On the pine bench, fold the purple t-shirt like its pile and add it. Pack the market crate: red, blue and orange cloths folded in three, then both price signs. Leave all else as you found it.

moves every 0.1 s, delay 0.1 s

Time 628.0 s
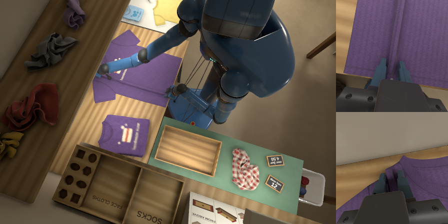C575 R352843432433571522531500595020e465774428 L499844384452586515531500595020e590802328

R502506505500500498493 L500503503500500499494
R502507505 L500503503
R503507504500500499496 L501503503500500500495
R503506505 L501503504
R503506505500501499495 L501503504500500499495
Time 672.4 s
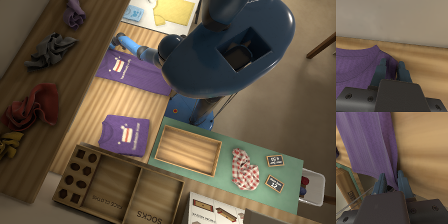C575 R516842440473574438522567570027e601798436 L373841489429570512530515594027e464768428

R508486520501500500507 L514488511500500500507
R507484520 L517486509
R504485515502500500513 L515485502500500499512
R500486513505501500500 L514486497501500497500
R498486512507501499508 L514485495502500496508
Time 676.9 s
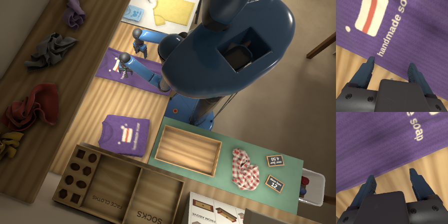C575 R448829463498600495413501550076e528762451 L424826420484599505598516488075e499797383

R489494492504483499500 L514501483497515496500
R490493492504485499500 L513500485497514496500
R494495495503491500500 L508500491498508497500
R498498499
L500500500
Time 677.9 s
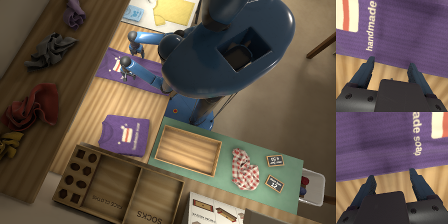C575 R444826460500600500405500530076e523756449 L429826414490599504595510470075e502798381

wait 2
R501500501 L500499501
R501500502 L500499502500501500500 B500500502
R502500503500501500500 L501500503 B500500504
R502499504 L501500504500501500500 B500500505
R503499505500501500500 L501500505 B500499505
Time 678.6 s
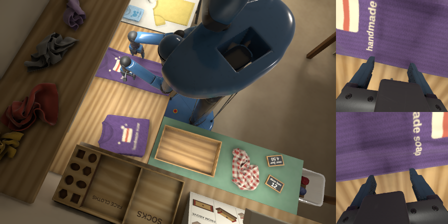C575 R444827460500600500405500530076e523757449 L429826414490599504595510469075e501798381

R503500506500502500500 L501500506500502500500 B500499507
R504500506 L501499507 B500499508
R505500507500502500500 L501499509500502500500 B500500509
R505500508500502500500 L502500510500502500500 B500500510
R504500509500502500500 L502500510500502500500 B500499512
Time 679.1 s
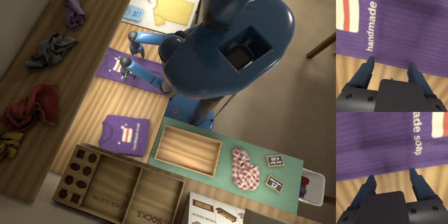C575 R445827461500600500405500531076e523760449 L429826415490599503595510469075e501798380

R505500510500503500500 L501500510500503500500 B500499513
R507500511500503500500 L502500512500503500500 B500499513
R507499511500503500500 L502499513500503500500 B500499514
R507499512500503500500 L502499514500503500500 B500499515
R508500513500503499500 L502500515500503500500 B500499517
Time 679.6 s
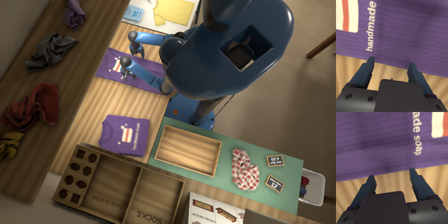C575 R444826461499600500405499531076e524763450 L429826415490599503595510469075e500797379

R508500513500503499500 L502500516500503500500 B501499517
R507500514500504500500 L503500516500504500500 B501499518
R508500515500504500500 L503500517501504500500 B500498519
R510500515500504500500 L503500518501504500500 B500498520
R510499516500504500500 L503499518500504500500 B500499520
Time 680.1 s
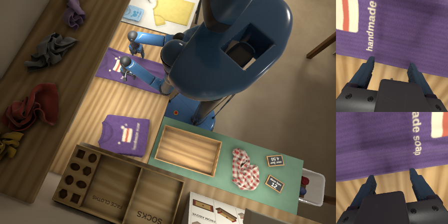C575 R444827461500600500405500531076e524767452 L429827415490599503595510469075e500797377

R510500517500504500500 L503499519500504500500 B500499521
R509500516501504500500 L502500519500504500500 B500498522
R510500517501504500500 L503500519500505500500 B500498522
R510500518500505500500 L503499520500505500500 B500499522
R511500518500505500500 L503499521501504500500 B500499523
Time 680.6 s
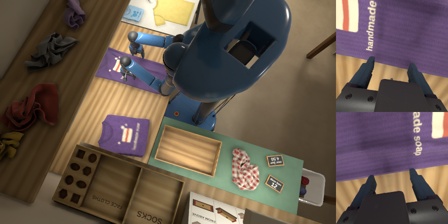C575 R444827461500600500405500531076e524772453 L429826414490600503594510469075e499796376

R511500518500505500500 L503500521501504500500 B500498523
R511499518500505500500 L503500521500505500500 B500498524
R511500519500504499500 L504499522500505500500 B501498524
R511500519500504500500 L504499522500505500500 B501498524
R511500520500505500500 L503500522500505500500 B500498525
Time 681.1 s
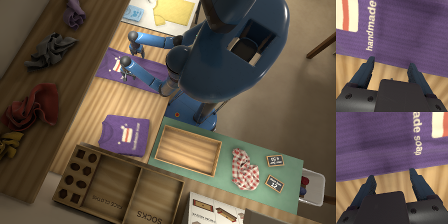C575 R444826461500600500405500530076e524776454 L429826415490599503595510469075e499795375

R511500519500505500500 L503500522501505500500 B500499525
R511499519500505500500 L504499522501505500500 B500499524
R512500519500505500500 L504499522500505500500 B500498524
R511500519500505500500 L503500522500505500500 B500498525
R511500519500505499500 L503500522500505500500 B501498525
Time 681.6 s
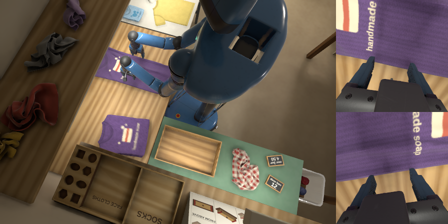C575 R444826461500600500405500531076e524780455 L429826414490599503595510469075e499794373

R511500519500505499500 L503499522500505500500 B500498524
R511500519500505500500 L503499522501505500500 B500498524
R511500519501505500500 L504500521501505500500 B500499524
R510499518501504500500 L504499520500505500500 B501499524
R511500518500504500500 L503500520500504500500 B500498523
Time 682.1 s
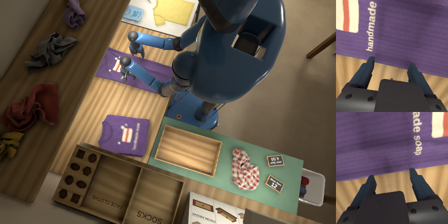C575 R444826461500600500405500531076e523782456 L429826414490599503594510469075e499792372

R511500518500505500500 L503500521500504500500 B500498522
R510500518500505500500 L503499521500505500500 B500499522
R510500517500504500500 L503499519500504500500 B500499522
R509500515500504500500 L503500518501504500500 B500498521
R509499515500504500500 L503500517501504500500 B500498520
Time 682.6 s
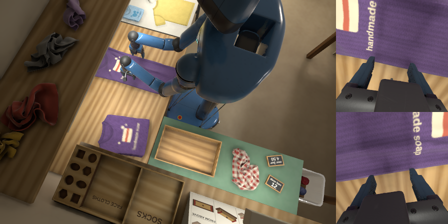C575 R444827461500600500405500531076e522785456 L429826414490600503595510469075e500791372

R509500515500504499500 L503499518500504500500 B501499520
R508500515500504500500 L502500517500504500500 B500499519
R508500514500503500500 L502500516500504500500 B500499518
R508500513500503500500 L502499515500503500500 B500498517
R508499513501503500500 L503499515500503500500 B501499516
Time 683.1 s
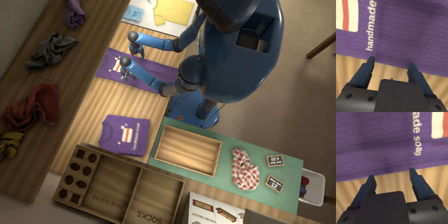C575 R444827460500600500405500530076e522787457 L429826414490600503595510469075e500789372

R507499513500503500500 L502500514500503500500 B500499515
R506500511500503500500 L502500513500503500500 B500499515
R506500510500503500500 L502499512501503500500 B500499514
R506500510500502500500 L502499511501503500500 B500499512
R505500509500502500500 L501500510500502500500 B500499511
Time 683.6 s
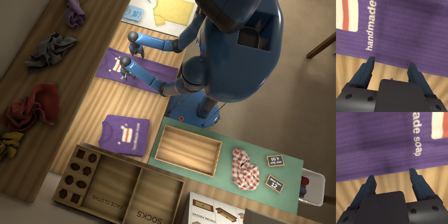C575 R444827460500600500405500530076e522789457 L429826414490599504595510469075e500788372

R505499508500502500500 L501500509500502500500 B500499511
R504499507500502500500 L501500508500502500500 B500500510
R503500506500502500500 L501499507 B500500508
R503500505 L501499506500501500500 B500499507
R503500504501501499500 L501500505 B500499506
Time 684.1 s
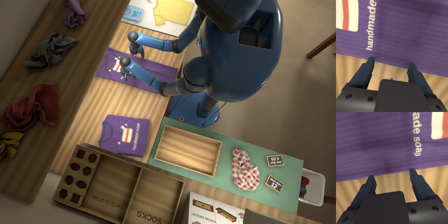C575 R444827460500600500405500530076e521789457 L429826414491599503595510470075e501787372

R503500504 L501500505500501500500 B500500504
R502500503500501500500 L501499504 B500500503
R501500502 B500500503
L500500500
L500500500
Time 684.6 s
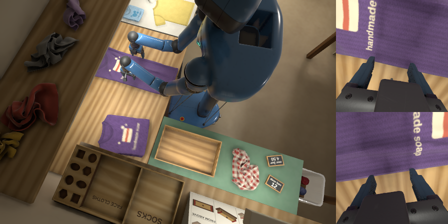C575 R444827460500600500405500530076e521790456 L429826414491600503595510470075e501787372

hold
hold
R500509500 L500509500499500498500
R500518500 L500519500499500497500
R500522500 L500522500499500496500
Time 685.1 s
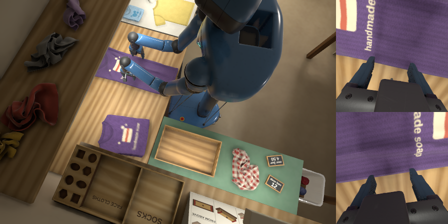C575 R444831460500600500405500530076e522790456 L429830414493600502595507470075e500786372

R499521500 L500522500499501496500
R500521500 L500521500499501496500
R500519500 L501519500499500496500
R500512500 L501512500499500498500
hold
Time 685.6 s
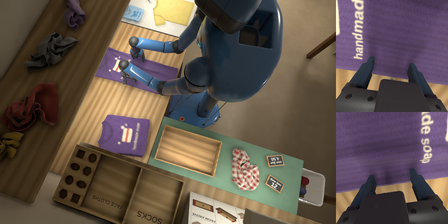C575 R444841460500600500405500530076e523790456 L429841414500600500595500469075e497785373

hold
hold
hold
hold
R501501500 L500501500
R501503500 L500502500
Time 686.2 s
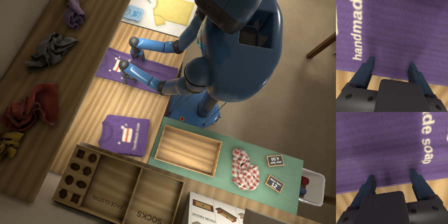C575 R444841460500600500405500530076e523791456 L429841414500600500595500469075e498785373

R500504500 L500503500
R500504500 L500504500
R500504500 L500505500
R500504500 L500505500
R500504500 L501504500
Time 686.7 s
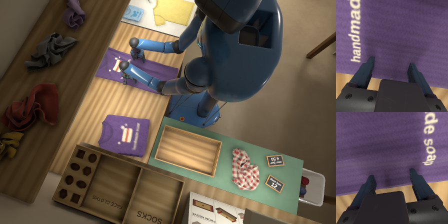C575 R444843460500600500405500530076e523791456 L429844414500600500595500469075e498785373

R500504500 L501504500
R501505500 L500505500
L500505500
R500502500 L500504500
R500503500 L500505500
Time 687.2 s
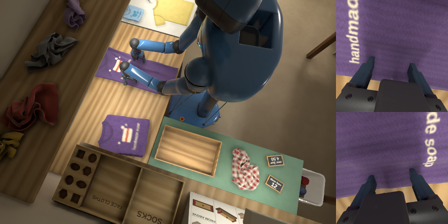C575 R444845460500600500405500530076e523791456 L429845414500600500595500469075e497784373

R500504500
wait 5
R500504500499501500495 L500504500500500500495
hold
R500505500 L500505500
hold
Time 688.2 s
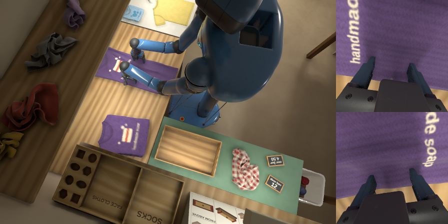C575 R444845460500600500405500531074e523791456 L429845414500600500595500469070e497784373

R500505500500500500497
hold
R500504500500500499496 L500505500500500500494
R500505500
R500505501500500500497 L500505500500500500497
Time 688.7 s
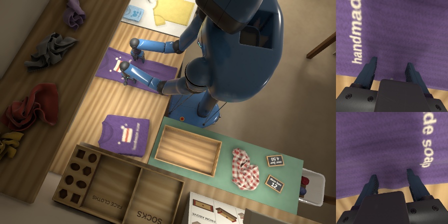C575 R444845460500600500405500531065e523791456 L429845414500600500595500469064e497784373

hold
R501505500500500500496 L500505499500500500496
hold
R500505501500500499497 L500505500500500499497
hold
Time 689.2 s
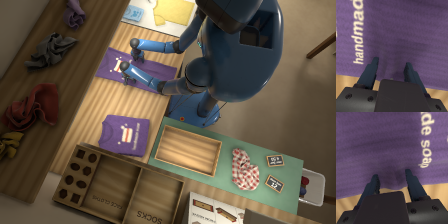C575 R444845460499600500405500531055e523791456 L429845414500600500595500469055e497784373

R500505500500500500496 L500505500500500500496
hold
R500505500500500499497 L500505500499500500497
hold
R500505501500500500496 L500505499500500500496
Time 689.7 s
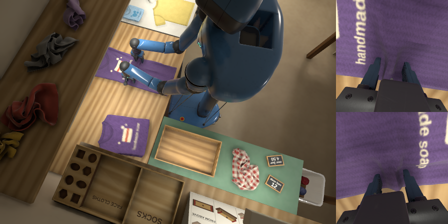C575 R444845460500600500405500531049e523791456 L429845414500600500595500469049e497784373

hold
R501505500500500500497 L500506499500500499497
hold
R500505501500500499496 L500506500500500500495
hold
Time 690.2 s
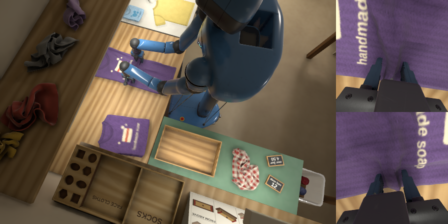C575 R444845460499600500405499530039e523791456 L429845414500600500595500469039e497784373

R500505500500500499497
hold
R500505501500500500496 L500505499499500499494
hold
R500505500500500500497 L499506500500500500497
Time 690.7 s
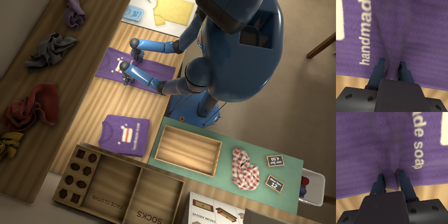C575 R444845460499600500405500530033e524791456 L429845414500600500595500469033e497784373

hold
R500505500500500499495 L500505499500500500496
hold
L500506499500500499497
hold
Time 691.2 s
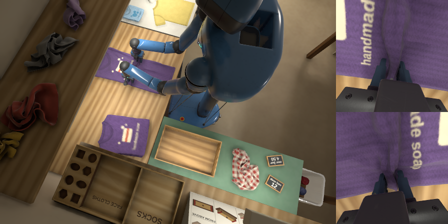C575 R444845460500600500405500530026e523791456 L429845414500600500595500469024e497784373

R500505501500500500493 L500506500500499500495
L500505500
hold
L500506499
R500505500500501499493 L500506499499500499493
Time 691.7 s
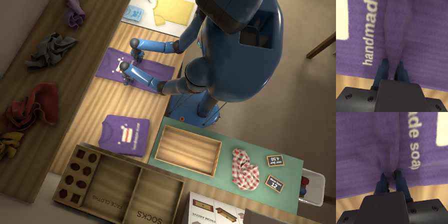C575 R444845460499600500405499530020e524791456 L429845414499600501595501469020e498785373

hold
hold
L500505500
R500505501500500500494 L500505500500500500494
hold
hold
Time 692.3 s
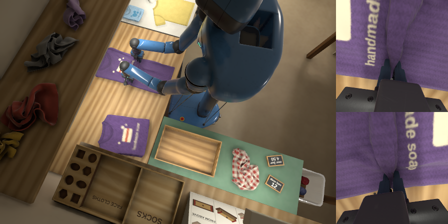C575 R444845460499600500405499531010e524791456 L429845414499600500595501469011e497784373

hold
R501506500500500499495 L500505499500500499495
R501506500500500499495
L500505499500500500495
L500505500499500500495
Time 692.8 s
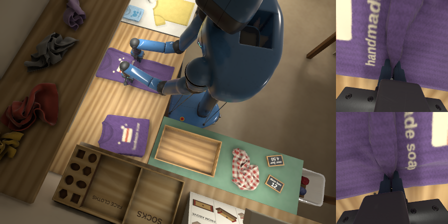C575 R444845460499600500405499531008e524791456 L429845414499600501595501469009e498785373

R500505501 L500506500
L500506499500500499500
hold
hold
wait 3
R501495500502500503500 L500495500501500503500
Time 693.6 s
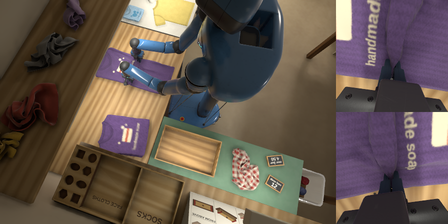C575 R444845460499600500405499531008e523791456 L429845414499600500595501469009e498785373

R501484500503500507500 L500484500502500507500
R501477500503500509500 L500477499503500509500
R501475500504500509500 L501474499503500510500
R501475500504500509500 L501474499503500510500
R500475500503499510500 L500475500503500510500
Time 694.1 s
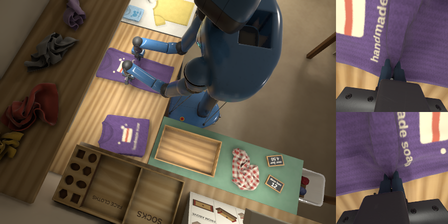C575 R444835460485599505406485531007e531794455 L429835414485599505594516470009e506789369

R499475501503499510500 L498475500503500510500
R498475501504500510500 L498475501503500510500
R498475500504500511500 L498475501503500511500
R498474499504500512500 L498474500504500513500
R499474500504500513500 L499474500504500513500
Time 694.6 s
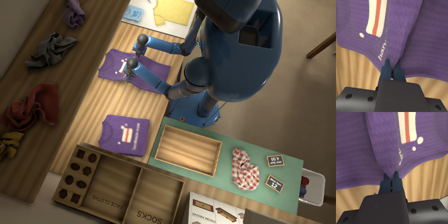C575 R443821460466593511411464528007e538796454 L428821414466593511589536471009e512792366

R499474500504500513500 L498474500504500513500
R498474500504500513500 L498473501504500513500
R497473500504500513500 L498473501504500513500
R498474501504500512500 L498474501504500513500
R498473500504500512500 L498474500504500512500
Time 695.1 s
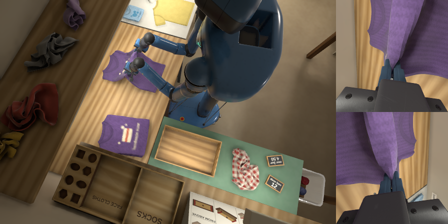C575 R442806460445582518422442525007e545797454 L427806414445582517577558475009e518795363

R498473500505500513500 L498473500505500512500
R497473500505500513500 L498473500505500513500
R497473500504500512500 L498473500504500513500
R498473500503500512500 L497472501504500512500
R498473500503500511500 L497473501504500511500
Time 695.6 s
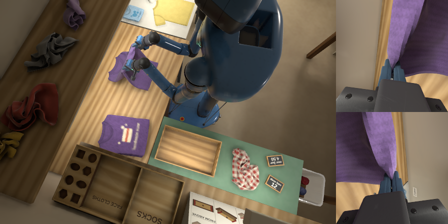C575 R441791460428565524438424520007e549798453 L426791414428565523562576480009e523796361

R497473500504500511500 L497473500503500511500
R496473500504500511500 L497473500503500511500
R497473500503500510500 L497472500504500511500
R497472500503500510500 L496472500504500511500
R496473500504500511500 L496473500503500511500
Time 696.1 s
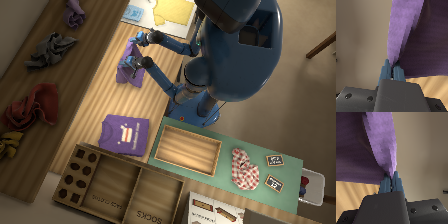C575 R439776460417549527454413515007e550798453 L424776415417548527546588485009e524796360

R496473500504500511500 L496473501503500511500
R496472500503500511500 L496472501504500511500
R495472500503500511500 L496472501504500511500
R495472500504500511500 L496472500504500511500
R496472500504500511500 L496472500503500511500
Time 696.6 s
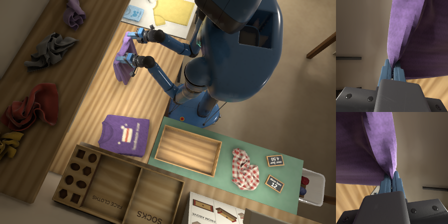C575 R437761460409529530472404509007e548797453 L422761415409529529528596491008e523796361

R496475500503500510500 L496474500503500510500
R497485500502500506500 L497484500502500506500
R499494500 L499495500501500503500
hold
R501500500
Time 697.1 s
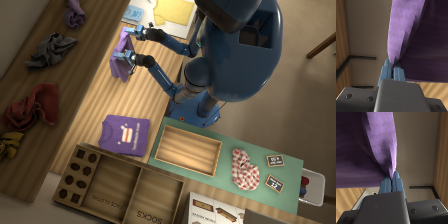C575 R435753460407518531483402505007e547797452 L420753415406518530517598494008e522796361

hold
hold
hold
hold
hold
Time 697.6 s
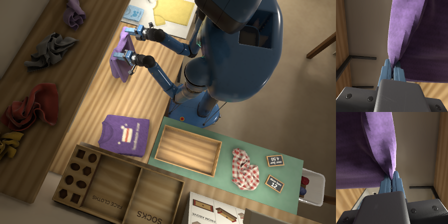C575 R435753460406518531483402505007e547797452 L420753415406518530517598494008e523796361

hold
hold
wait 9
B500500506
B501501518
B502503531
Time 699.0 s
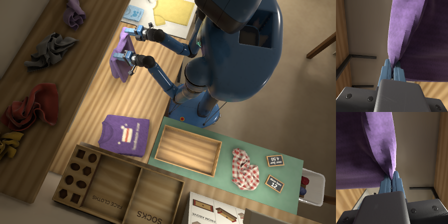C575 R434753457406518528483402505007e546797452 L420753412406518528517598494008e523796360

B502504543
B502504554
B503505563
B504505569
B504505573
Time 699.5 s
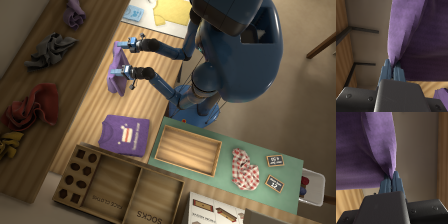C575 R422753425402518508482402501007e533797443 L418753377402518507518598498008e530796349

B503505574
B503506572
B503506569
L501499500501500500500 B503505562
L501499500 B502504554
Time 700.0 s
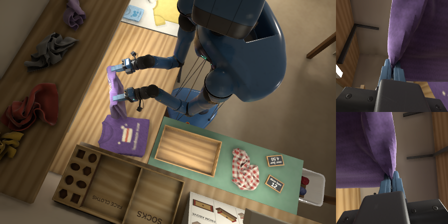C575 R418753382403518481483402496007e520797430 L427753335403518481518598503008e543796338

B502503543
B502502531
B501501517
hold
hold
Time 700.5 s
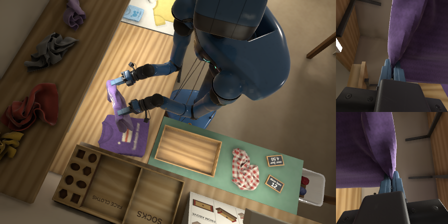C575 R420753366406518472483402494007e516797424 L433753320406518472517598505008e548796335

hold
hold
hold
hold
hold
